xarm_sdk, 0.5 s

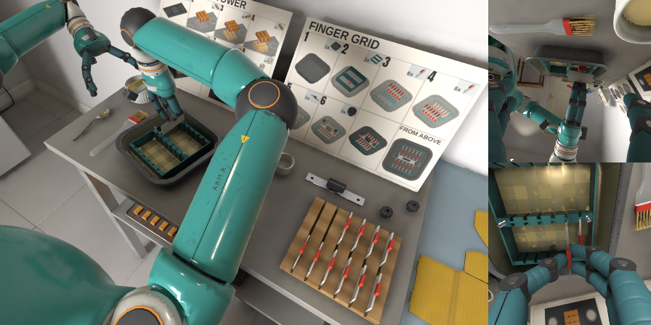R 550 -7 92, 12 -1 -99, 45 89 4, 1, tips 0 -10 145, 12 8 146, -12 8 147. L 604 164 123, -41 -77 -49, 90 -44 -5, 126, tips 0 75 146, 12 -73 146, -12 -73 146. Camera 68 -328 594, 61 15 -78, 29 -96 4
right.set_servo_cartesian([550.4, -6.9, 92.4, 177.5, 6.7, 153.0])
right.set_gripper_position(7)
right.move_thumb(0.0, -9.9, 144.9)
right.move_index(11.5, 8.1, 146.5)
right.move_middle(-11.5, 8.2, 146.8)
left.set_servo_cartesian([604.2, 164.2, 123.3, -173.6, 60.7, 69.3])
left.set_gripper_position(850)
left.move_thumb(0.0, 74.6, 145.7)
left.move_index(11.5, -73.1, 146.4)
left.move_middle(-11.5, -72.6, 146.3)

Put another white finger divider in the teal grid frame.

right.set_servo_cartesian([551.2, -7.5, 84.7, 176.9, 6.7, 152.0])
right.set_gripper_position(0)
right.move_thumb(0.0, 0.3, 140.2)
right.move_index(11.5, 0.3, 143.0)
right.move_middle(-11.5, 0.0, 143.4)
left.set_servo_cartesian([604.2, 164.5, 123.0, -173.5, 60.7, 69.4])
left.move_thumb(0.0, 74.7, 145.8)
left.move_index(11.5, -73.3, 146.2)
left.move_middle(-11.5, -72.7, 146.3)
